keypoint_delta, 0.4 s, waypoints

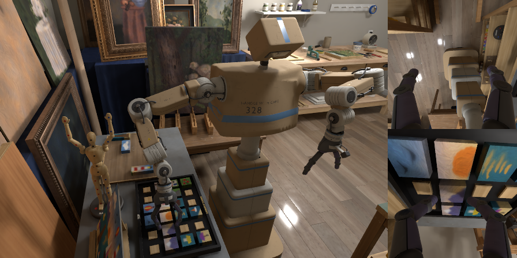R -90 849 676, 10 93 -37, 97 0 26, 56, tips 0 -36 146, 0 36 147. L 521 625 771, 0 100 0, -97 0 -25, 126, tips 0 75 146, 0 -74 147. Base. Camera 1648, 1 50 86, 100 -2 0

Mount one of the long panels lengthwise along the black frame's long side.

R471477625485509527495509524t500500500i500501500 L500500500500500500500500500 B500500500
